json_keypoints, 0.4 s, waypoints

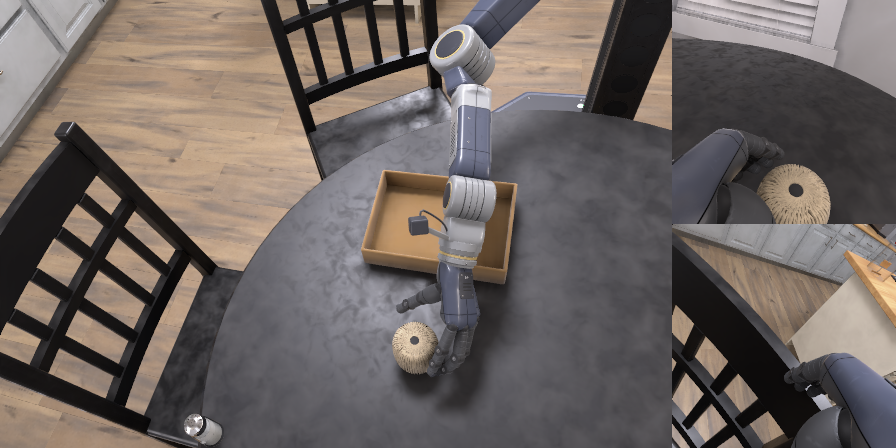R 430 23 261, 3 6 -100, 76 -65 -2, 96, tips 15 -12 123, 21 106 124, 4 106 125, -13 107 122, -28 104 102. L 236 915 62, 54 42 -73, 62 -79 0, 96, tips 15 11 123, 21 -105 124, 4 -105 126, -13 -106 122, -27 -100 105. Camera 141 1207 894, 29 -48 -83, -95 -26 -18
{"right": {"points": [427.2, 15.8, 381.1, 386.4, 60.6, 262.4, 474.1, -15.3, 260.3], "thumb": [14.9, -12.0, 123.1], "index": [21.1, 105.6, 124.2], "middle": [3.9, 106.3, 125.3], "ring": [-12.6, 106.7, 121.6], "little": [-28.1, 104.4, 102.2]}, "left": {"points": [171.5, 864.0, 149.0, 272.0, 869.4, 61.6, 200.3, 960.6, 61.7], "thumb": [14.9, 11.3, 123.2], "index": [21.4, -105.0, 124.4], "middle": [3.9, -105.4, 125.6], "ring": [-12.6, -105.7, 121.9], "little": [-26.8, -99.7, 104.7]}}

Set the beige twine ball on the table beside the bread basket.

{"right": {"points": [427.0, 15.3, 381.1, 386.3, 60.3, 262.4, 474.0, -15.5, 260.3]}, "left": {"points": [162.2, 832.4, 209.9, 262.8, 837.8, 122.6, 191.0, 929.0, 122.7], "thumb": [15.0, 12.3, 123.3], "index": [21.4, -105.7, 124.6], "middle": [3.9, -106.0, 125.5], "little": [-28.0, -103.9, 102.4]}}
